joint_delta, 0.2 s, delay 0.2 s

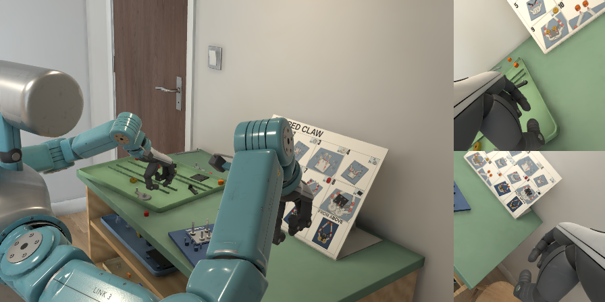R joints 140 83 -81 113 95 -90 23, 490 -392 208, 0 0 -100, 99 15 0, 8, tips 18 30 107, 18 63 108, 6 43 74. L joints 93 40 -57 115 49 -106 69, 598 197 72, 1 0 -100, -98 -21 -1, 8, tips 17 -31 106, 18 -63 108, 7 -44 74. Torso joints 108. Base. Camera -32 -844 574, 61 73 -30, 77 -63 5

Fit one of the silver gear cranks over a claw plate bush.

R500500500501500500500500t500499500i500500500m500500500 L593534380479534474675499t500500500i500500500m500500500 B500500500
